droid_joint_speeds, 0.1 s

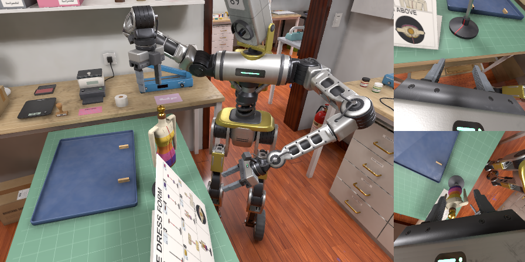R joints 154 57 -127 98 -57 105 148, 373 -319 411, 0 0 -100, -92 39 0, 66. L joints 88 28 -127 102 37 3 -140, 414 -38 61, 14 -81 -57, -99 -17 0, 66. Torso joints 467. Base. Camera 1099 15 751, -81 -19 -56, -23 97 0

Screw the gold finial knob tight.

[0.04, 0.00, 0.01, 0.02, 0.02, 0.03, 0.02, 0.40, 0.00, 0.01, 0.00, 0.01, 0.00, 0.00, 0.00, 0.40, 0.000, 0.000, 0.000, 0.00]
